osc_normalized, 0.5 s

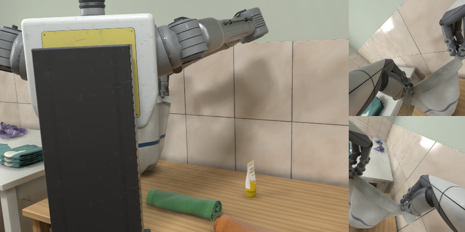R 735 -173 362, 10 10 -99, 93 34 13, 0, tips 17 42 135, 26 56 136, 5 54 135, -11 51 132. L 684 -3 354, 14 -4 -99, -96 -23 -13, 0, tips 17 -42 135, 26 -56 136, 9 -57 136, -11 -52 132. Base. Camera -967 -155 592, 98 -4 -19, -5 -100 -5

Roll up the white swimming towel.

[-0.091, 0.213, 0.528, 0.020, -0.060, -0.228, 1.00, 0.000, 0.000, 0.000, 0.000, 0.000, 0.000, 0.000, 0.000, 0.000, 0.000, 0.000, 0.000, 0.078, 0.250, 0.540, 0.015, -0.063, -0.237, 1.00, 0.000, 0.000, 0.000, 0.000, 0.000, 0.000, 0.000, 0.000, 0.000, 0.000, 0.000, 0.000, 0.000, 0.000, 0.000]
